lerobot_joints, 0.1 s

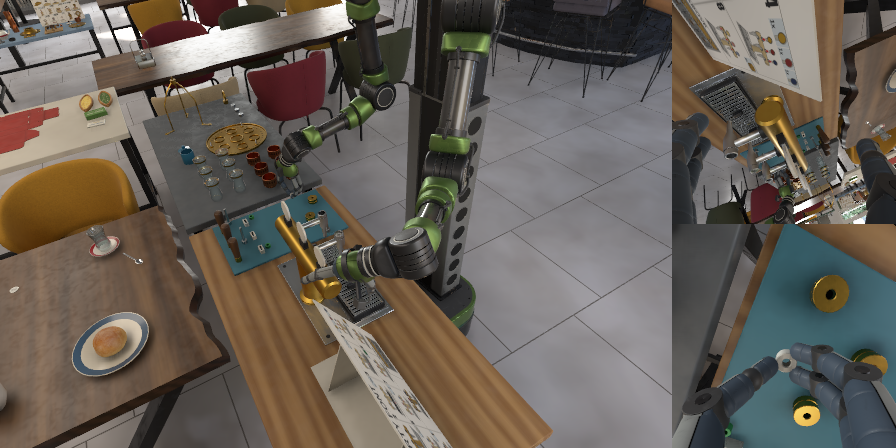R joints 5 -18 99 -38 -66 -107, 361 -305 56, -1 0 -100, -40 91 1, 9, tips 0 -14 146, 12 14 147, -12 11 147. L joints 34 22 83 65 -91 133, 584 359 293, 7 -54 -84, 83 -44 35, 126, tips 0 75 146, 12 -74 147, -12 -74 147. Torso joints 755. Base. Camera 893 893 1003, -39 -65 -66, -82 57 -8
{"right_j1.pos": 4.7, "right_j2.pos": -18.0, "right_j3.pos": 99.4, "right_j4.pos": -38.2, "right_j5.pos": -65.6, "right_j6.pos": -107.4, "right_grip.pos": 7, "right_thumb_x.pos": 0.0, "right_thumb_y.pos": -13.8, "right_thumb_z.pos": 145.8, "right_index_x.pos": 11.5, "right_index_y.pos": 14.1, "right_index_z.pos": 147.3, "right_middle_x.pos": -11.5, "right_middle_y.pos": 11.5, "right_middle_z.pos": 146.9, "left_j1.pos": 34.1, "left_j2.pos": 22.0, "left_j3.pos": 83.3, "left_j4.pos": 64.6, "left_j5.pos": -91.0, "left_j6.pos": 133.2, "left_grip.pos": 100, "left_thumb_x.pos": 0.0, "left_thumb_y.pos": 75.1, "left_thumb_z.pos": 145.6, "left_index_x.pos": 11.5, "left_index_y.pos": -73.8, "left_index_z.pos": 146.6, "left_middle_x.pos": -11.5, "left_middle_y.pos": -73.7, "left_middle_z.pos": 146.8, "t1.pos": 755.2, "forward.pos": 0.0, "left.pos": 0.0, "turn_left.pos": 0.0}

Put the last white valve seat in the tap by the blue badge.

{"right_j1.pos": -4.4, "right_j2.pos": -19.3, "right_j3.pos": 107.5, "right_j4.pos": -35.6, "right_j5.pos": -70.3, "right_j6.pos": -114.4, "right_grip.pos": 0, "right_thumb_x.pos": 0.0, "right_thumb_y.pos": -8.7, "right_thumb_z.pos": 144.2, "right_index_x.pos": 11.5, "right_index_y.pos": 8.3, "right_index_z.pos": 145.3, "right_middle_x.pos": -11.5, "right_middle_y.pos": 8.3, "right_middle_z.pos": 145.6, "left_j1.pos": 34.0, "left_j2.pos": 22.0, "left_j3.pos": 83.3, "left_j4.pos": 64.6, "left_j5.pos": -90.9, "left_j6.pos": 133.2, "left_grip.pos": 100, "left_thumb_x.pos": 0.0, "left_thumb_y.pos": 75.3, "left_thumb_z.pos": 145.1, "left_index_x.pos": 11.5, "left_index_y.pos": -73.8, "left_index_z.pos": 146.5, "left_middle_x.pos": -11.5, "left_middle_y.pos": -74.5, "left_middle_z.pos": 146.8, "t1.pos": 755.1, "forward.pos": -0.1, "left.pos": 0.0, "turn_left.pos": 0.0}
